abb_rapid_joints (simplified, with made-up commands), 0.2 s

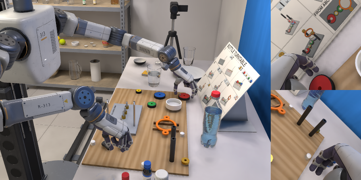R joints 55 80 -70 127 49 -55 49, 470 -310 102, 0 0 -100, 99 14 0, 22, tips 15 29 124, 24 66 125, 6 66 125, -10 40 66, -21 39 60. L joints 63 37 -71 70 55 -50 25, 708 229 34, 0 0 -100, -98 21 0, 70, tips 15 -4 124, 24 -89 125, 6 -90 125, -10 -40 66, -21 -39 60. Torso joints 647. Camera 632 -1004 689, -13 88 -46, 99 14 0
T_ROB_R: MoveAbsJ [54.8,79.6,-69.9,126.6,49.1,-55.0,49.1], v10, fine, tool0;
T_ROB_R: g_MoveTo 22.1;
T_ROB_R: Set_thumb [15.4,28.7,124.1];
T_ROB_R: Set_index [24.2,65.6,125.1];
T_ROB_R: Set_middle [6.5,65.9,125.2];
T_ROB_R: Set_ring [-10.1,39.9,66.3];
T_ROB_R: Set_little [-21.4,38.9,59.6];
T_ROB_L: MoveAbsJ [63.4,36.7,-71.4,70.0,55.2,-49.9,24.6], v10, fine, tool0;
T_ROB_L: g_MoveTo 70.4;
T_ROB_L: Set_thumb [15.2,-4.2,124.1];
T_ROB_L: Set_index [23.9,-89.3,125.3];
T_ROB_L: Set_middle [6.1,-89.9,125.0];
T_ROB_L: Set_ring [-9.6,-40.3,66.3];
T_ROB_L: Set_little [-20.9,-39.4,60.0];
Set_torso [647.0];

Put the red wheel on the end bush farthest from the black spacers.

T_ROB_R: g_MoveTo 22.3;
T_ROB_R: Set_thumb [15.6,29.1,124.2];
T_ROB_R: Set_index [24.1,65.7,125.1];
T_ROB_R: Set_middle [6.4,66.0,125.1];
T_ROB_R: Set_ring [-10.4,40.3,65.7];
T_ROB_R: Set_little [-20.8,38.7,59.5];
T_ROB_L: MoveAbsJ [62.9,36.4,-71.5,69.5,54.8,-49.3,24.6], v30, fine, tool0;
T_ROB_L: Set_thumb [15.1,-4.1,124.1];
T_ROB_L: Set_index [23.9,-89.5,125.3];
T_ROB_L: Set_middle [6.1,-89.7,125.0];
T_ROB_L: Set_ring [-10.5,-40.4,66.2];
T_ROB_L: Set_little [-20.6,-39.4,60.1];
